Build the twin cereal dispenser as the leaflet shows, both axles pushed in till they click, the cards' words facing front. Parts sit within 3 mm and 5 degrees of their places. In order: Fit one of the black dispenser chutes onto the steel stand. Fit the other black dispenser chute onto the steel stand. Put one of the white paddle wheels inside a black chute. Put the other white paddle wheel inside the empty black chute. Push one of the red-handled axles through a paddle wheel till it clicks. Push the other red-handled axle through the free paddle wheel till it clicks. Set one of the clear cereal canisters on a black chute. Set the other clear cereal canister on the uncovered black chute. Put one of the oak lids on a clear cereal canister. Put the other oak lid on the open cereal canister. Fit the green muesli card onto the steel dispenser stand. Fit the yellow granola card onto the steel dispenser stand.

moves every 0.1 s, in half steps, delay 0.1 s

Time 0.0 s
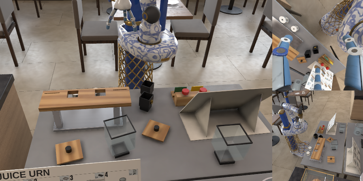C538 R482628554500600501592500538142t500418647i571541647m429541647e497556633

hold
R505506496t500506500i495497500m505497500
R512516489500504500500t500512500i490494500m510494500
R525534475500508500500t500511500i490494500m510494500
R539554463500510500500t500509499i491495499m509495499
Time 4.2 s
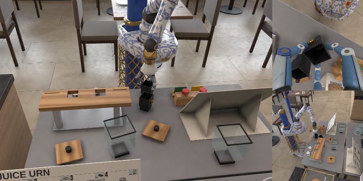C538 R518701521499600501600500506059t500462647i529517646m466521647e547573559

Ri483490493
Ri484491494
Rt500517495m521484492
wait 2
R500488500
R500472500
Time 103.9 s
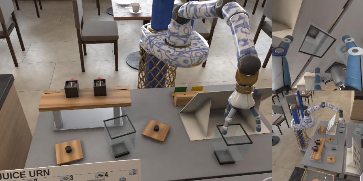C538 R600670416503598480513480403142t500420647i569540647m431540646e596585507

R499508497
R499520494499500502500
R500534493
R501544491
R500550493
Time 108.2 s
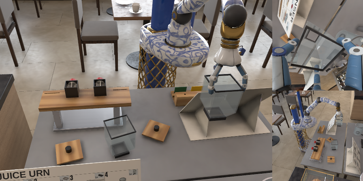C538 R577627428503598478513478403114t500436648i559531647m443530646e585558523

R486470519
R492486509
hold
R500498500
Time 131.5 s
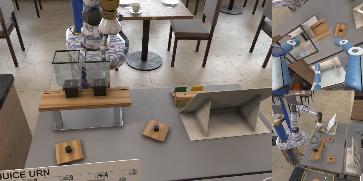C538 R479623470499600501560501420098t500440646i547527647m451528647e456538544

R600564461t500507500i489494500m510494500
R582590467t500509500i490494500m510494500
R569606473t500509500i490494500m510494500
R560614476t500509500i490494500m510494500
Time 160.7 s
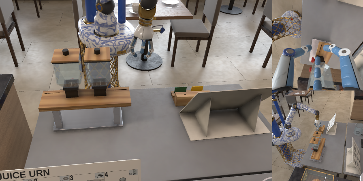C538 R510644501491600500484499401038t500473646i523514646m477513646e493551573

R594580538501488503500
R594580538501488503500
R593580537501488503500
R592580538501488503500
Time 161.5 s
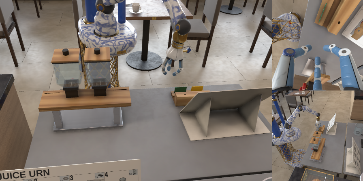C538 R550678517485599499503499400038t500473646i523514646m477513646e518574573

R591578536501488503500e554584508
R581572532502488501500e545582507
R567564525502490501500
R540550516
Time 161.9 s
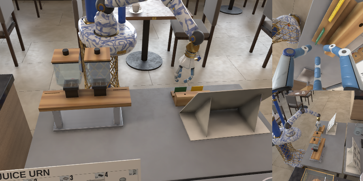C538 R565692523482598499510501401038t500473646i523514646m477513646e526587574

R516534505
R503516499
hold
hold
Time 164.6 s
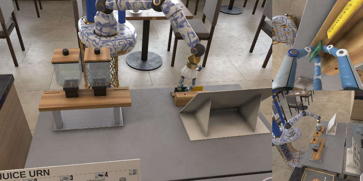C538 R569708523482598497512499401022t500482646i517510646m485509647e531602572

Rt500504500i497498500m505498500
Rt500504500i497498500m505497500
Rt500504501i497498501m505497500
Rt500504500i497498500m505497499
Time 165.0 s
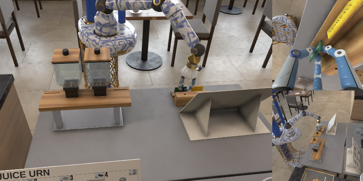C538 R569708523482598497512499401012t500487646i514508646m490506647e531602572

Rt500505500i496498500m505497500
Rt500500499i495497500m500499500
Rm499499499
Rt500499499i495497500
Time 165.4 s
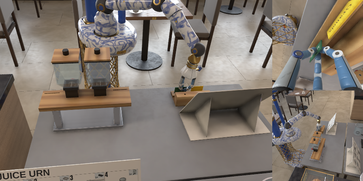C538 R569708523482598497512499401005t500489647i510506647m493505648e531602572

Ri495497499
Rt500504498i496497497m505497497
Rt500510495i489493492m513493493
Rt500516492i483490487m519489487
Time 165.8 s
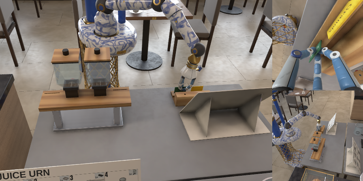C538 R569708523482598497512499401004t500487647i506504647m492504646e531602572

Rt500516491i481489486m520489486
Rt500515492
hold
Rm518489487
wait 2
R500488500
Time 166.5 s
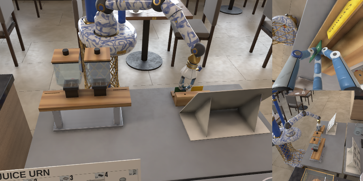C538 R569708523482598497512499401000t500490646i506503646m495503645e531602572

R500472500
R498452499
R489436495
R460434482501500503500
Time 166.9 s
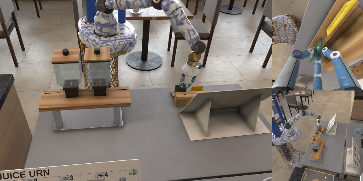C538 R569701523483598497512499401000t500490646i506503646m495503645e529595573

R427438466500500504500
R405444455499500506500
R400446452499500506500
R400448452500500507500
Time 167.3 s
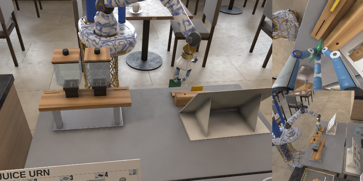C538 R556690517481598496513499401000t500490646i506503646m495503645e524584572

R399448451500500507500
R399450451500500507500e464458487
R398450452500500507500e465464488
R398452452500500507500
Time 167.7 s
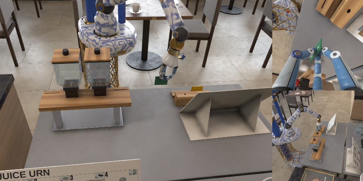C538 R534679507477597496513499401000t500490646i506503646m495503645e516573569

R399452451499500506500
R397454450499500506500
R396458451500500507500
R394462450500500507500
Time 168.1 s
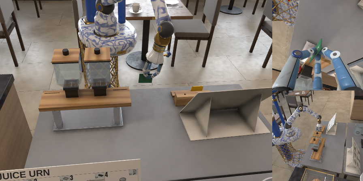C538 R513669497474596496513499401000t500490646i506503646m495503645e507566565

R398470452499500506500
R409496464
R427520478
R451528488
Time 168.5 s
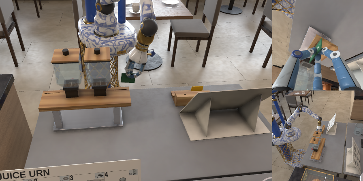C538 R491664487470595496513500401000t500490646i506503646m495503645e499563560

R473522495499500502500
R487512499
hold
hold
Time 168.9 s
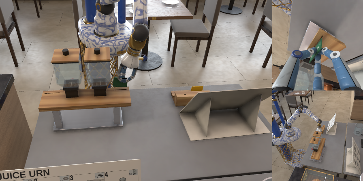C538 R484668486470595496513500401000t500490646i506503646m495503645e497564557

hold
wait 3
R500500500502500501500
R501502498503502502500
R501502498503502502500
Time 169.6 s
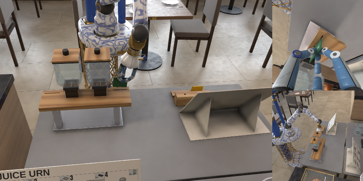C538 R484668486469595496513500401000t500490646i506503646m495503645e497565557

R498502499503502502500
R498504499503502502500
R499508497503502502500
R501510498
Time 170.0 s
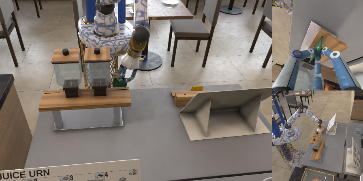C538 R484669486468595499511503401000t500490646i506503646m495503645e498567555

R501510498
R501510498
R501510498
R503508499
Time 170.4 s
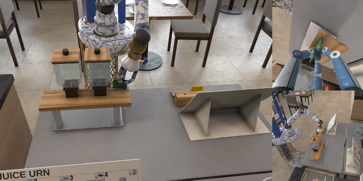C538 R484671485467594500511504401000t500490646i506503646m495503645e499568554

R504506500499500497500
R506504501500500496500
R502504501500500493500
R497504501500500488500
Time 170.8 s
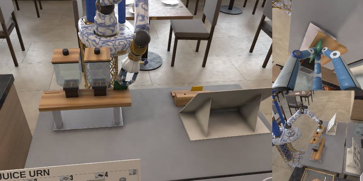C538 R485673485468595500511504401000t500490646i506503646m495503645e499569553

R494506501501500487500
R494506499501500487500
R494504499503500488500
R494504499501500491500
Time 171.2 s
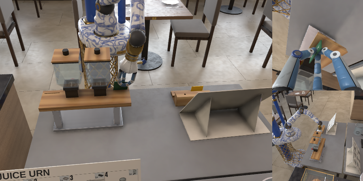C538 R484674485478597501511503401000t500490646i506503646m495503645e493567551

R496506500
R499506502501500498500
R499506502
R500504500
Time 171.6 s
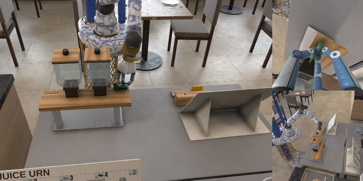C538 R484675485481598501511504401000t500490646i506503646m495503645e492567551

R500502500
hold
hold
Rt500507496i491494494m510494494
Rt500500501i499500500m501500500
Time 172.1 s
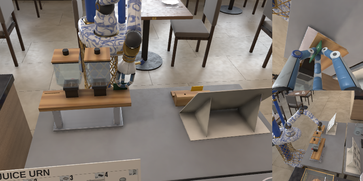C538 R484676485481598502511504401000t500490646i506503646m495503645e492567550

Rt500499500i501500500m499500500
Rt500499500i501501500m499501500
Rt500499499i502501499m498501499
Rt500498499i502501499m498501499
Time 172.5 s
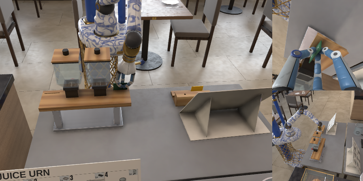C538 R484676485481598502511504401004t500487647i508505646m493505646e492567550

Rt500491499i509505500m491505500
Rt500489500i510506501m489506501
Rt500493501i509505501
Rt500498501
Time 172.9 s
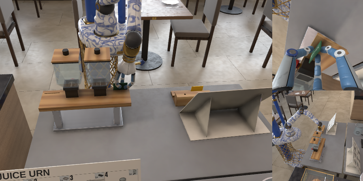C538 R484676485481598502511504401023t500478646i515509646m485509646e492567550

hold
Rt500501500
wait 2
R500488500t500495500i505503500m495502500
R500472500
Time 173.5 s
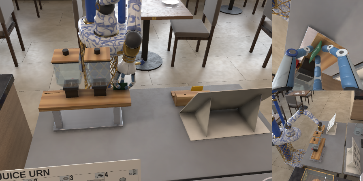C538 R484676485481598502511504401028t500478647i519511646m482511646e492567550

R502450501i504502500e499480521
R510440504500496500500
R546462517503474495500
R582496530508452491500
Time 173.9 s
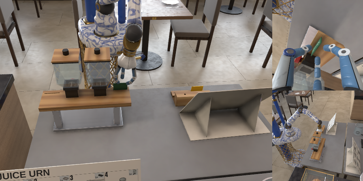C538 R485667485481598501512504401038t500473647i523513647m477513646e492563554

R605522540511440490500
R611530546509436489500
R611534546508436486500
R612534547507436485500
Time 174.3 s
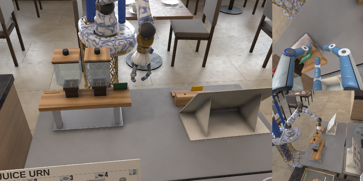C538 R508670494488599501556508417038t500473647i523513647m477513646e495562558

R612534544506436487500
R612532544504434486500
R612532544502434485500
R611534546500436486500
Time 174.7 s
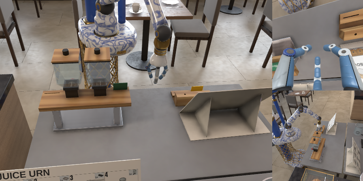C538 R532678504497600502588504453038t500473647i523513647m477513646e500566557

R611534546500436486500e533530500
R611534546500434486500
R612534544497434486500
R612534544495436485500
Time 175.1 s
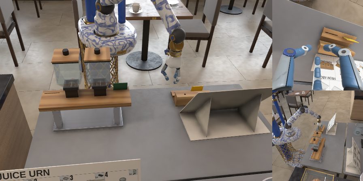C538 R553684512504600502600496494038t500473647i523513647m477513646e505571557

R612534544493436484500
R608534542491438485500
R596532539491444487500
R579530533493454489500
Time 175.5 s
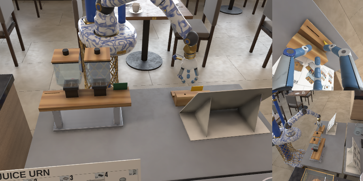C538 R576692522512599502591488540038t500473647i523513647m477513646e513582557

R548530518495472492500
R518528504
R504516500499498497500
R500506500
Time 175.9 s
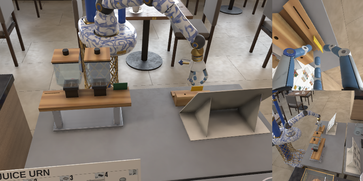C538 R588698526516599502579486560038t500473647i523513647m477513646e518591557

hold
hold
hold
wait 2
R501508498
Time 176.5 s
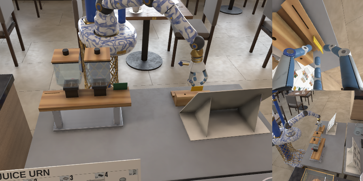C538 R588699526517598502578485560038t500473647i523513647m477513646e518591556

R502520497499500502500
R500534496
R499542497
R500536500
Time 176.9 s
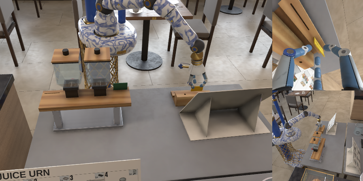C538 R588704526516599502579486560038t500473647i523513647m477513646e519594556

R500526500
R500514500
hold
hold
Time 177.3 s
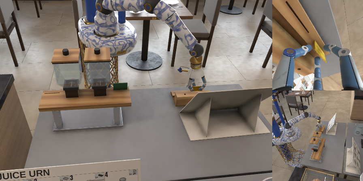C538 R588709525516599502579486560038t500473647i523513647m477513646e520599555

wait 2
Rt500503500i498499500m502499500
Rt500505500i496498500m504498500
Rt500505500
Rt500505500i496498500m504498500
Rt500505500i496497500m504498500
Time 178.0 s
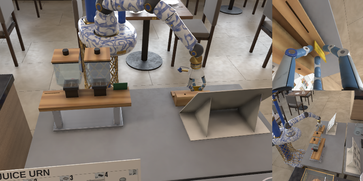C538 R588709525516599502579486560031t500477647i521512647m479512646e520599555

Rt500505500i496497500m504498500
Rt500505500i496497500m504498500
Rt500505500i495498500m504498500
Rt500505500i495498500m504498500
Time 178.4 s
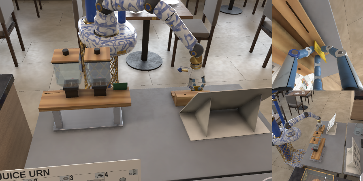C538 R588709525516599502579486560020t500483647i516509647m484509647e520599555

Rt500505500i495498500m504498500
Rt500505500i495497500m504497500
Rt500505500i495497500m504497500
Rt500505500i495497500m504497500
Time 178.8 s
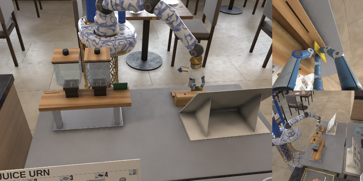C538 R588709525516599502579486560009t500489647i511507647m488507647e520599555

Rt500500499i500499499m505498500
Rt500499499m505498500
Rm505497499
Rt500508497i490494495m507496495
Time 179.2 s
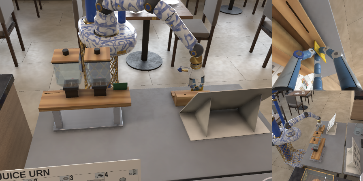C538 R588709525516599502579486560005t500490647i511506647m493504647e520599555

Rt500514494i482490490m513493490
Rt500518491i476487485m519490485
Ri478487485
Rt500515491
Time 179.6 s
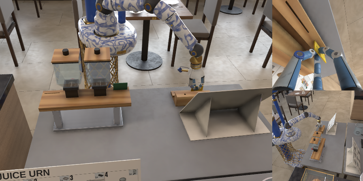C538 R588709526516599502579486560000t500493646i509505647m494503646e520599555

hold
hold
R500482500
R497462501
R490436501
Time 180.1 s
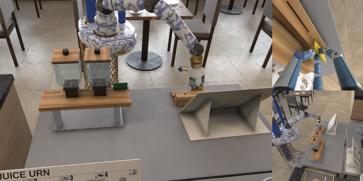C538 R588707525516599502578486560000t500494646i509505647m494503646e520598555

R473418502
R433416505
R391426508501500498500
R370432508
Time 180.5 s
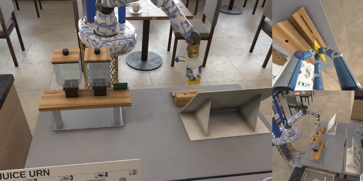C538 R579691526517598502578485560000t500494646i509505647m494503646e513582556

R365434505e407398513
R366436503502500501500e406410519
R365436501503500499500e400420520
R366434496
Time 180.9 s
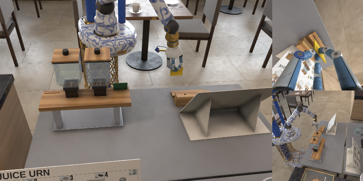C538 R551677527519598501578484560000t500494646i509505647m494503646e493560559

R365434493503498499500
R366434492
R366434487501500498500
R367434483
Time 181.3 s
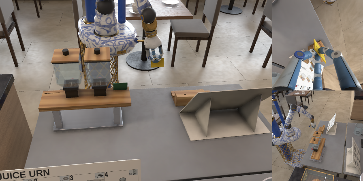C538 R519661526522598502578482560000t500494646i509505647m494503646e467543569

R368434481
R368434477503500499500
R370432473
R370432470
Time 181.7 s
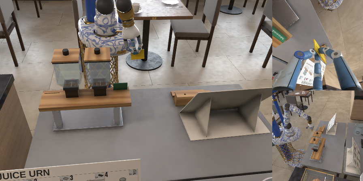C538 R492647521523597502578480560000t500494646i509505647m494503646e456537582

R369432468501498498500
R371432464
R372432460501500498500
R374434456
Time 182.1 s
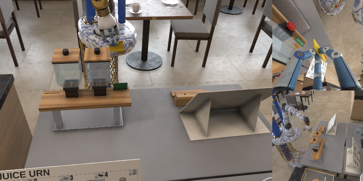C538 R465632514525597502577478560000t500494646i509505647m494503646e452536586

R373434454501500498500
R375432450m518490487
R376434446501500498500
R375438443501500498500
